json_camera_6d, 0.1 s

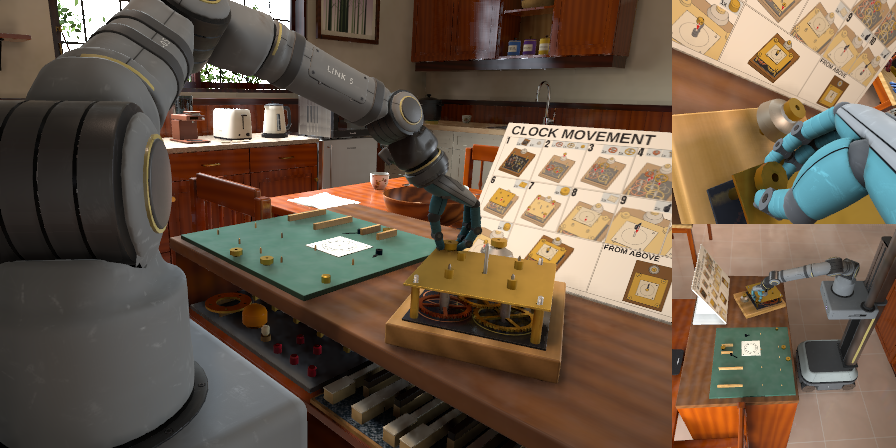R 179 29 766, -3 96 27, 99 0 11, 16, tips 12 22 104, 20 52 105, 5 50 106. Base. Camera 323, 1 -97 -26
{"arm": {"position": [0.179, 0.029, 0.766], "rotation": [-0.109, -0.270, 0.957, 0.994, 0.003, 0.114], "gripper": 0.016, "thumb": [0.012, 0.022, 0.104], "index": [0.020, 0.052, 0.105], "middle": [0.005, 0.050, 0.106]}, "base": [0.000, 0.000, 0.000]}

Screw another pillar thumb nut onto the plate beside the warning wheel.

{"arm": {"position": [0.177, 0.027, 0.769], "rotation": [0.338, -0.244, 0.909, 0.941, 0.107, -0.321], "gripper": 0.001, "thumb": [0.014, 0.038, 0.100], "index": [0.019, 0.043, 0.102], "middle": [0.004, 0.040, 0.101]}, "base": [0.000, 0.000, 0.000]}
